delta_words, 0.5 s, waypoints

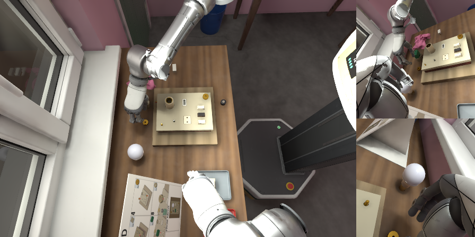R -163 768 332, -1 100 1, -38 0 -92, 32, tips 15 26 134, 26 75 135, 6 75 135, -11 43 71. L 47 582 22, 0 100 0, 51 0 -86, 73, tips 9 10 133, 16 -111 135, 7 -47 80, -11 -43 71. Base. Camera 871, -3 93 37, 100 3 0

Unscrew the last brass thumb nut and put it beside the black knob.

R right 99 up 44 away 32 cw 15 close 1t500500500i500500500m500500500r500500500 L right 0 close 1t500499500i500498500m500500500r500500500 B500500500
